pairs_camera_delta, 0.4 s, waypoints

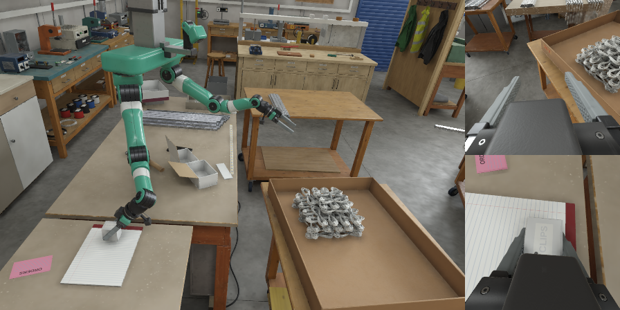R -504 314 1261, -72 61 34, 0 -49 87, 50. L 323 -145 1666, 80 59 2, -31 45 -84, 80. Base. Camera 955, 7 -87 -49

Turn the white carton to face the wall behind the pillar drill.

R: position x=+1 y=-16 z=-10 rotation rx=+0.2 ry=-2.5 rz=+0.6 grip=-1 | L: position x=+0 y=+0 z=+0 | base forward=+0 left=+0 turn_left=+0.0
